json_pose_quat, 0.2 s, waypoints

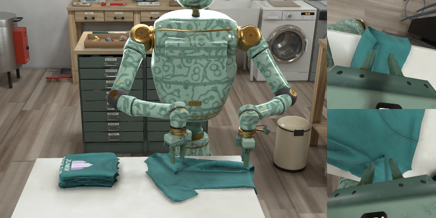R 398 -88 861, 0 0 -100, 59 -81 0, 39. L 399 195 849, 0 1 -100, 100 -2 0, 36. Base. Camera 2121 -178 1803, -92 2 -38, 2 100 1
{"right": {"position": [0.398, -0.088, 0.861], "rotation": [0.001, 0.951, 0.310, -0.002], "gripper": 0.039}, "left": {"position": [0.399, 0.195, 0.849], "rotation": [0.003, -0.713, -0.701, -0.003], "gripper": 0.036}, "base": [0.000, 0.000, 0.000]}

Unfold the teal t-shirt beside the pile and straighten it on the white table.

{"right": {"position": [0.358, -0.065, 0.862], "rotation": [0.000, 0.945, 0.327, -0.002]}, "left": {"position": [0.388, 0.191, 0.849], "rotation": [0.005, -0.715, -0.699, 0.001]}}
